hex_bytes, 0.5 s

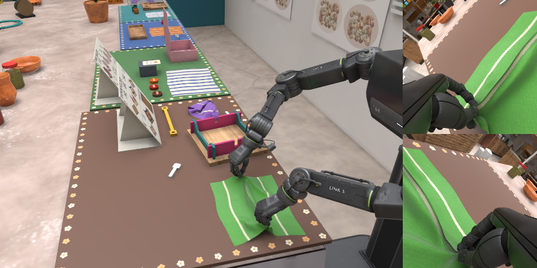R 123 802 1016, 0 100 0, -87 0 -49, 0, tips 12 30 105, 20 38 104, 5 39 106, -8 36 47, -18 35 43. L 184 803 778, 1 100 0, 100 -1 -1, 0, tips 17 -44 101, 19 -55 105, 4 -31 100, -9 -36 47, -18 -35 43. Base. Camera 851, -1 52 85, 100 2 0

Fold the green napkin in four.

754A1A48A70680F829FE18008008008008008008008008008008008008008008007735B74808F480F818FFF800800800800800800800800800800800800800800800800800800
